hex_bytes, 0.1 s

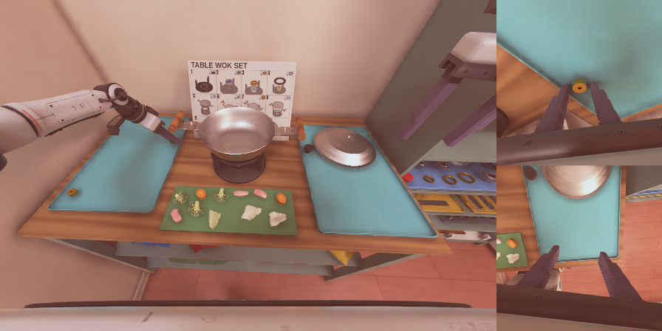R 380 226 272, 0 100 0, 96 0 -27, 74. L -324 465 539, 23 91 35, -84 0 54, 41. Base. Head 0 50. Camera 494, 0 77 64, 100 0 0

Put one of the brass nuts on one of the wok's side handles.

8008008008008008006C37FC7FB7FA800800800FDD800800800800800
